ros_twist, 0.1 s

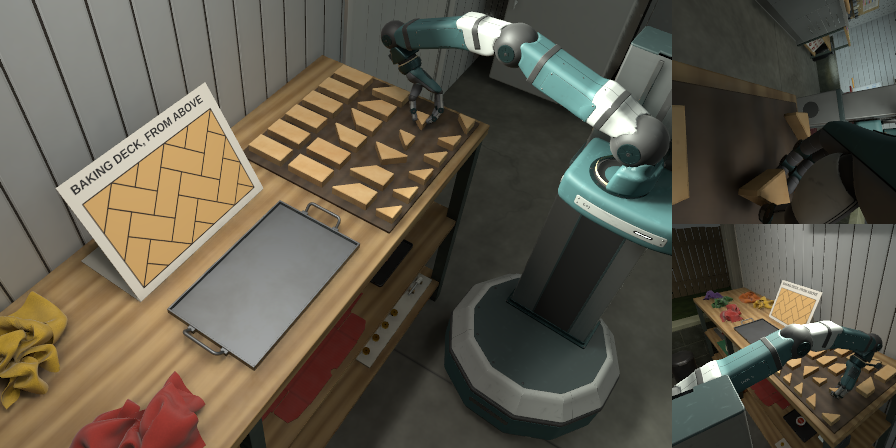R 49 -533 36, 44 22 -87, -54 84 -6, 24, tips 15 27 124, 21 69 125, 4 63 125. Base. Camera 1250 94 1114, -52 -40 -76, -63 78 3

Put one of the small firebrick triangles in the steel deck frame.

twist: {linear: {x: 0.000, y: -0.001, z: 0.099}, angular: {x: 0.00, y: 0.00, z: 0.00}}
gripper: {position: 0.009}
thumb: {thumb_x: 0.000, thumb_y: 0.000, thumb_z: 0.000}
index: {index_x: 0.000, index_y: 0.000, index_z: 0.000}
middle: {middle_x: 0.000, middle_y: 0.000, middle_z: 0.000}
cmd_vel: {linear: {x: 0.000, y: 0.000}, angular: {z: 0.00}}
